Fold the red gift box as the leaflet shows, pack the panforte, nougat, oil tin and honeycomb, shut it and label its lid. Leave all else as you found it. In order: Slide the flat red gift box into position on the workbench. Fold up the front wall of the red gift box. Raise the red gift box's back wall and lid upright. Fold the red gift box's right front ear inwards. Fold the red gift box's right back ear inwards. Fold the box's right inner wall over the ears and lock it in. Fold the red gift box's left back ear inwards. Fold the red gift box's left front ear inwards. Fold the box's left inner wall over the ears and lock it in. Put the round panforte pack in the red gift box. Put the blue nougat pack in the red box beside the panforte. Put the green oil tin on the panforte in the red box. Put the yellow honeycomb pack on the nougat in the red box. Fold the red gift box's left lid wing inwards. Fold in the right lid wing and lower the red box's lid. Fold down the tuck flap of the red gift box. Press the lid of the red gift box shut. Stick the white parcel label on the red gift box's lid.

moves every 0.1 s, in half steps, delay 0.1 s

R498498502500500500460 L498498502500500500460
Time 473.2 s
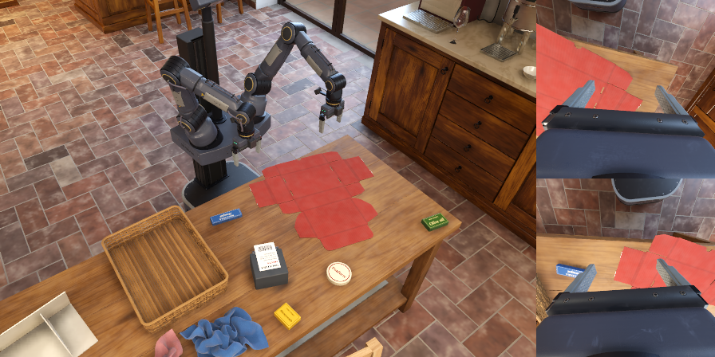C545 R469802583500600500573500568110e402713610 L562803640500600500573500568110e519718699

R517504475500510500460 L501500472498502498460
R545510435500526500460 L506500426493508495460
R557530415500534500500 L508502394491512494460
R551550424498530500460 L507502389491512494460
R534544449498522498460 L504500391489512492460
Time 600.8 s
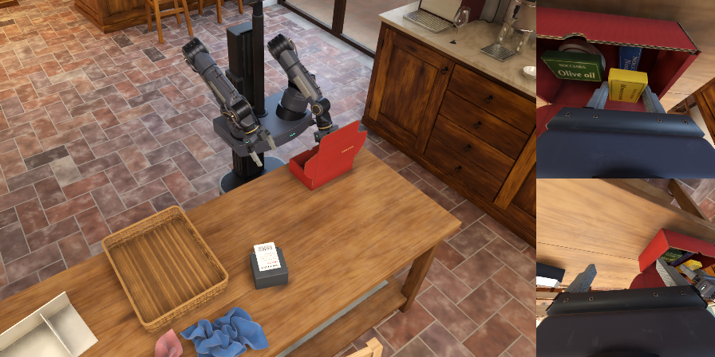C545 R491802585546585473551500586110e417714651 L564825613527589464581500559059e504723677

L499534504
L502526502498500500512
L502514502
L500502502500500500500
hold
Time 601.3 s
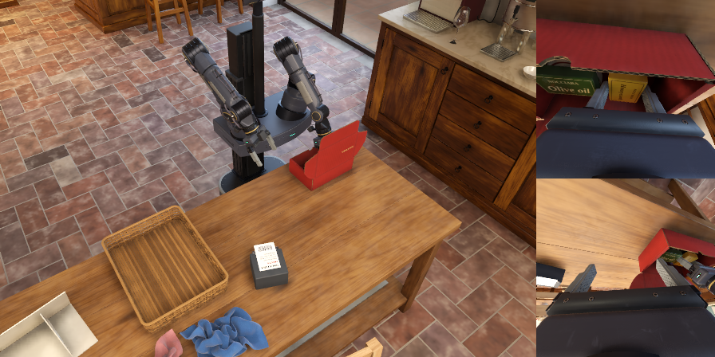C545 R491802585546585473551500586110e416714651 L564833613527589463581500559059e510724672

hold
hold
L502500502
hold
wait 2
R514490490528520501460 L494450509
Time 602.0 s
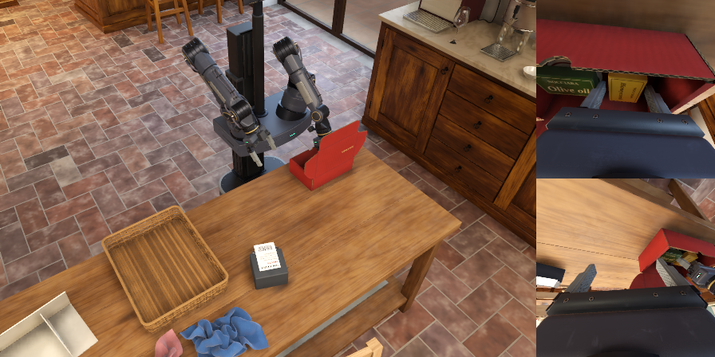C545 R491802585546585473551500586110e416714651 L564833613527589463581500559071e509724672

R526482479554540504460 L494404519500502500500
R533478476564546506460 L511398539500508500500
R535476476566548504460 L531416561500516500500
R537474476566548504460 L552442581500524500500e565444588
R535474476566546504466 L565462596500530500500e593446591
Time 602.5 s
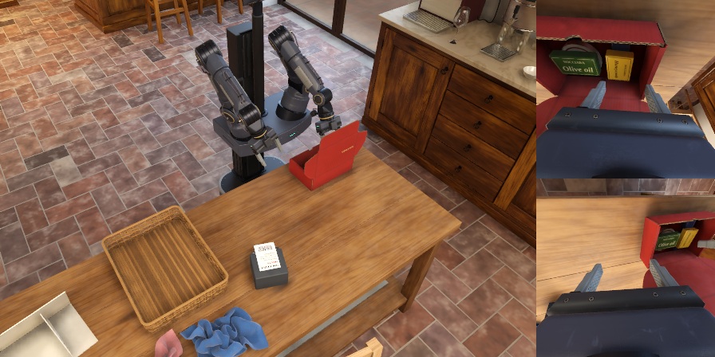C545 R496799580539592496573472563086e434711638 L565815619525589462583500555071e506716688

R537472476564546504500 L571472601500532498500e604456599
R537470474564546504500 L573474599500532498500e598470604
R537470474564546504500 L574472595500534500500e591486601
R535472476560544503500 L572474585500536500500e581496589
R521482486538528501500 L547484556502524498500e559502564
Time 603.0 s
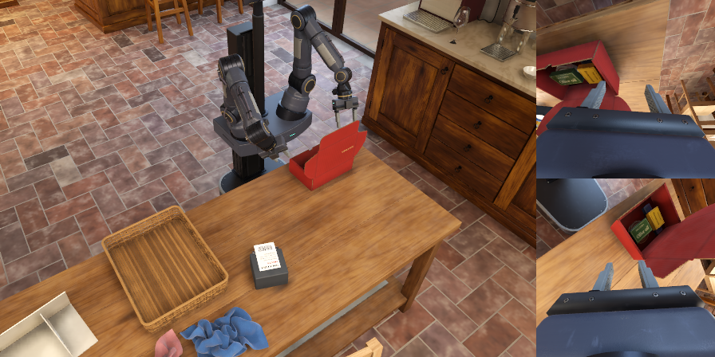C545 R507791572543582538589456494044e456716619 L585805646511589455597501526071e532706716

R507492495 L518494524502508498500e539504542
Le527506530
Le525506527
Le524506525
Le522506522
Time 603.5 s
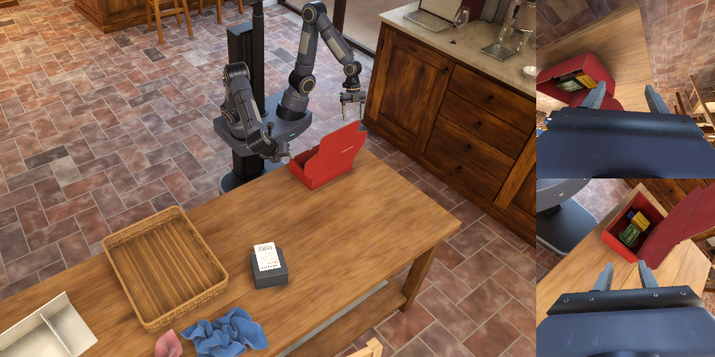C545 R510788570548575546588459476044e460720614 L591803653507589455599500516071e544707728

Le521506520
R500498502502502500500 L500498502e521508518
R512488492522516502500 L513494505505492515500e551516520
R529476477548534503500 L531488506514482533500
R541468467564546504500 L536488501522468547500
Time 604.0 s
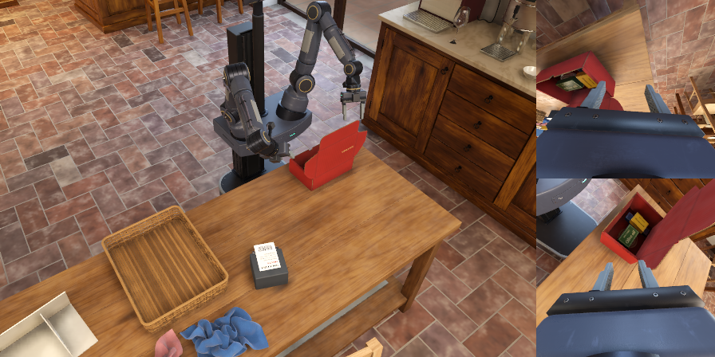C545 R511787569549572548587461469044e461721613 L592802653504590457598504518071e551710734

R543466467566548504500 L528490493525456553500
R539464467564548504500 L519490483526450556500
R537466464564546504500 L519490475528448558500
R525478476544532502500 L517490465528448558500
R510490492518512499500 L514490456528448556500
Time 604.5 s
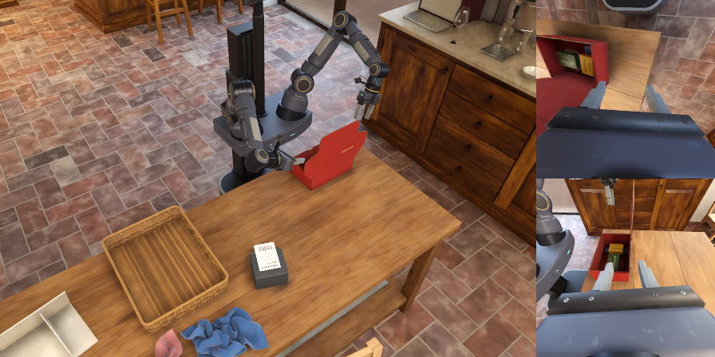C545 R522779560571542557563499422044e465732600 L600800649472592473572539558071e583724733

L515488454528450556500
L515486452526448558500
L518486448526448558500
L518486448526450556500
L518486446528448556500e538558458
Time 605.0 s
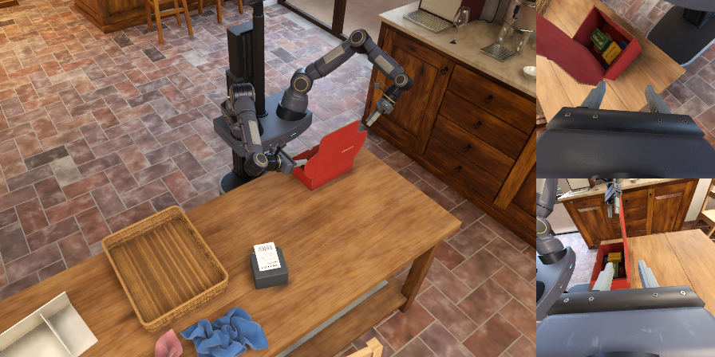C545 R524778558574537556559505419044e465733599 L605797636438574473511542590071e601740719

L518484448526450556500
L517484454526448556500
L514486460526450556500
L514492456520460544500
L519500443513474529500
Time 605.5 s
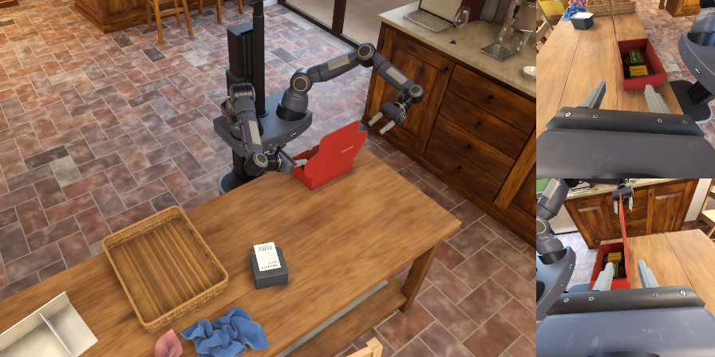C545 R524778558574537556559505419044e465733599 L610793624424548457457512589071e608752711

L515510430506488513500
L508520424
L502516447
hold
hold
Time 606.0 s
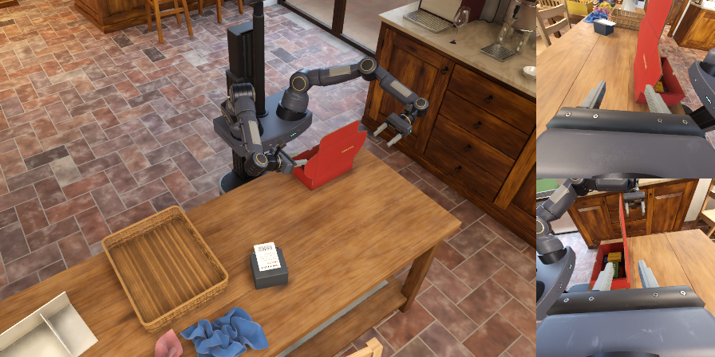C545 R524778558574537556559505419044e465733599 L613796606423537448442494581071e610762697

hold
hold
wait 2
R500498502
R502500502 L498498502
hold
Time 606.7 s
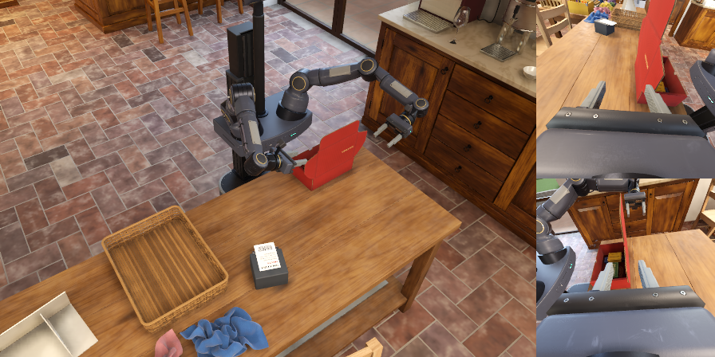C545 R524778558574537556559505419044e465733599 L613796606423537448442495581071e610762697

hold
L498498502
hold
R506500509500500500486
R531506528498500500500
R552512546
R559514552496500497500
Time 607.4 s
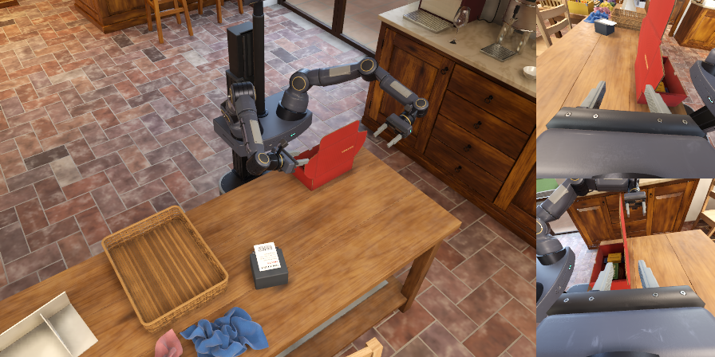C545 R527779561574538556559505419044e466732601 L613796605423537448442495581071e610762697

R558514550
R551514544498500500489
R546514537e524494515
R540514534e524498511
R530514526500500500480e517500507 L488500498
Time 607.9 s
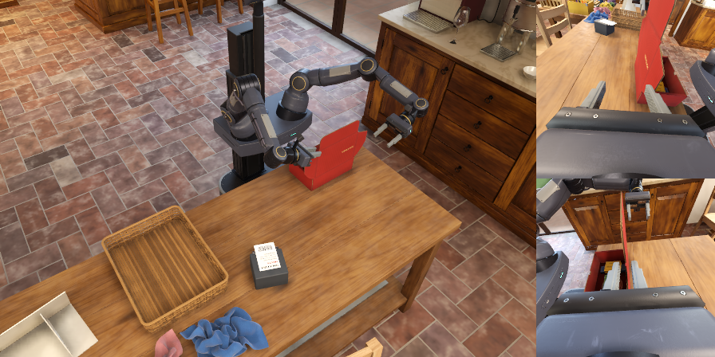C545 R543783573574538556559503419020e471728606 L613796606423537448442495581071e610762697

R515508515 L463500489498498498500
L445500490496498497500
L444500508496498497500
L447500525e496472544
L443498530
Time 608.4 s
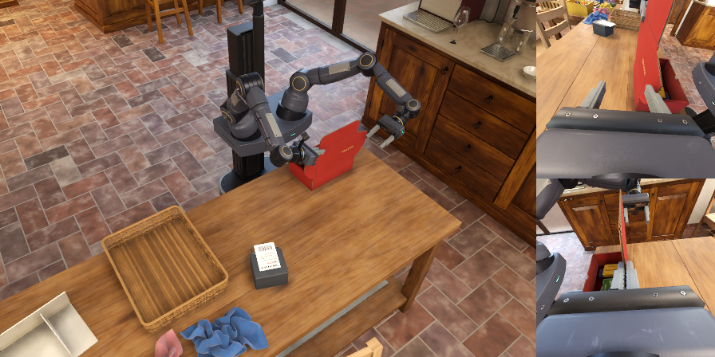C545 R547785577574538556559503419003e473727608 L604797605425538446441497581071e609756702

R498500502500500500500 L437496523
L432496504
L433496487500502500460
R500500500 L442496475500500500460
L451496470500500500460
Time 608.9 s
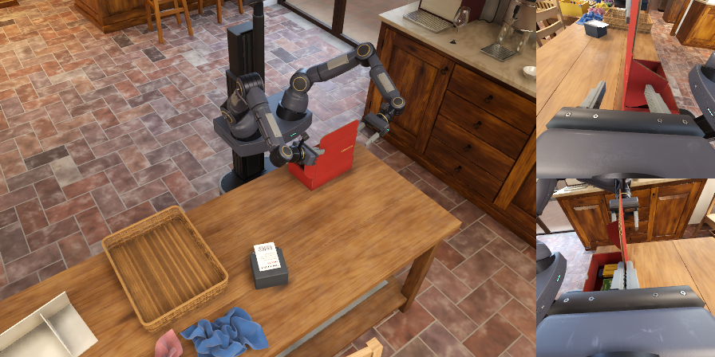C545 R547785577574538556560502420003e473728607 L588797608425538446441497581071e606749709

L458498472
R500500502500502500527 L470500476500500500460
L484500489498498500460
L494498497
L500498500
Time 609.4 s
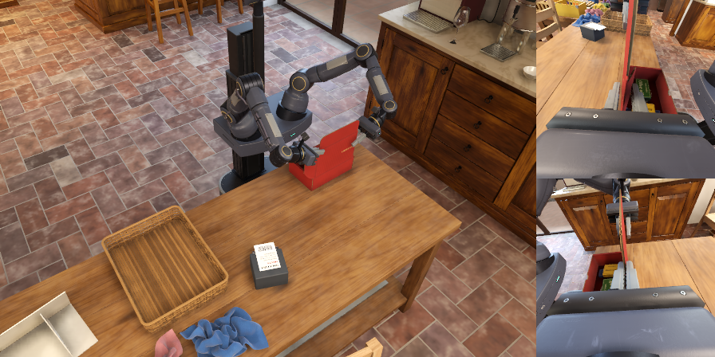C545 R547785576574538555559503419003e473727607 L579796602424538446441498581013e605748705

hold
hold
hold
hold
R489496494
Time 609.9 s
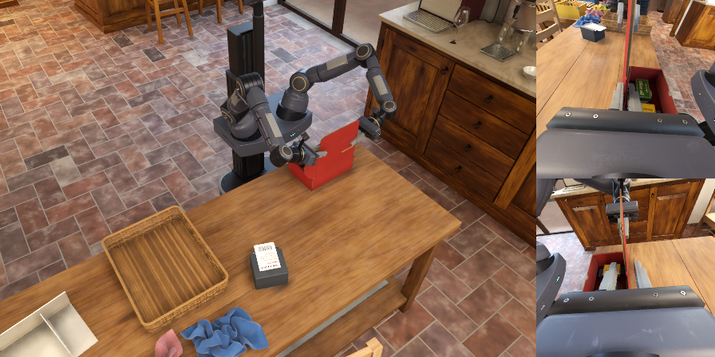C545 R547785577574538555559503419030e473727608 L579797602424537446441498581007e605748705

R468490478
R444490461500500500540
R430502452
R427516446
R431530432
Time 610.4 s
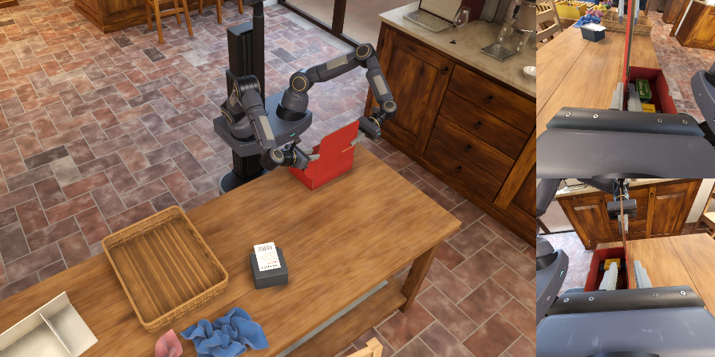C545 R537784569574538555559503419030e469729604 L579797602424537446441498581007e605748705

R460538423
R510544416
R544538437
R553528490e536538484
R542512534498500498500e528488515
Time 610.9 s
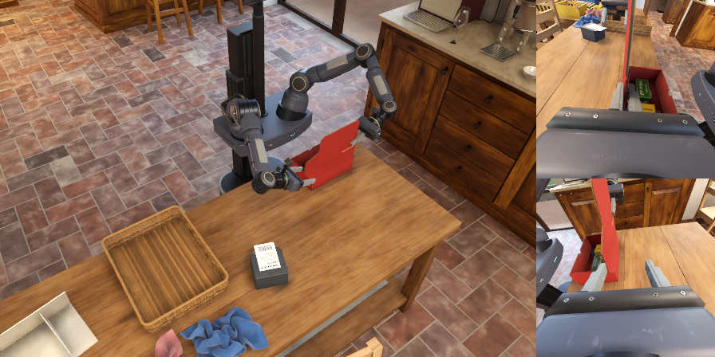C545 R532795549574538556559503420070e471748589 L579797601424537446441498581007e605748705

R518504554
R497502558
R490498565
R498498567
R516498566
